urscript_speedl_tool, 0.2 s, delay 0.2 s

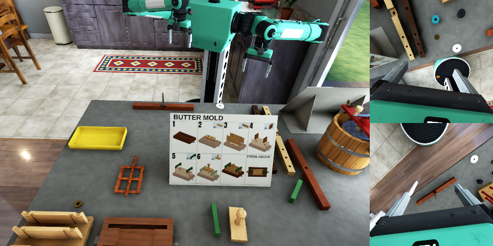R -20 449 1192, 0 100 0, 88 0 -47, 110. L 372 525 1018, 0 100 0, -88 0 47, 110. Base. Camera 787, 1 65 76, 100 -2 0

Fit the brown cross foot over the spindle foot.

speedl(in_tool([0.001, 0.002, 0.000, 0.00, 0.00, 0.00]), a=5) # right
rq_move(0) # right
speedl(in_tool([-0.001, -0.002, 0.000, 0.00, 0.00, 0.00]), a=5) # left
rq_move(0) # left
set_base([0.184, -0.023, 0.20])
